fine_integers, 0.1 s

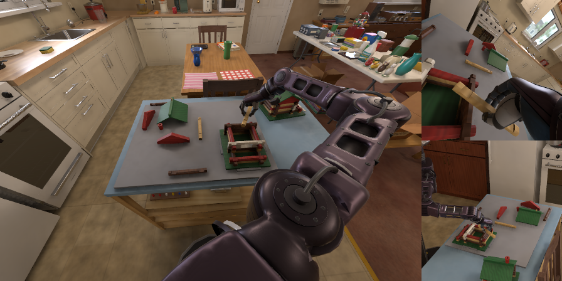R 352 -538 947, 1 0 -100, 94 34 0, 13, tips 12 26 104, 20 51 105, 5 53 104, -9 36 47, -18 35 42. Base. Head -45 49. Camera 105 -59 1355, 47 -46 -76, -70 -71 0
35209,-53849,94728,18046,25667,51,1336,1198,2595,10416,2038,5130,10524,490,5252,10448,-856,3557,4688,-1819,3506,4243,0,0,0,-7805,8565

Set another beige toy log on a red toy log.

33133,-53054,94728,15885,27116,66,25,1424,3989,9964,1902,4439,10304,466,4859,10280,-866,3576,4663,-1785,3508,4241,2,12,0,-7799,8566
